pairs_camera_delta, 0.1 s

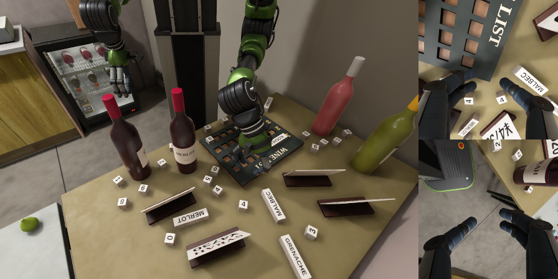R -303 -174 695, 0 89 45, 0 45 -89, 37, tips 0 -28 146, 12 26 146, -12 26 146. L 123 85 596, 1 70 72, 76 47 -46, 37, tips 0 28 145, 12 -26 146, -12 -26 146. Base. Camera 1389, -1 -70 -72

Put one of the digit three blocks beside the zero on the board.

R: position x=+0 y=+0 z=+0 grip=+1 thumb thumb_x=+0 thumb_y=+0 thumb_z=+0 index index_x=+0 index_y=+1 index_z=+1 middle middle_x=+0 middle_y=+1 middle_z=+1 | L: position x=+53 y=+48 z=-39 rotation rx=-0.5 ry=-2.2 rz=-3.0 grip=+1 thumb thumb_x=+0 thumb_y=+0 thumb_z=+0 index index_x=+0 index_y=+0 index_z=+0 middle middle_x=+0 middle_y=+0 middle_z=+0 | base forward=+0 left=+0 turn_left=+0.0
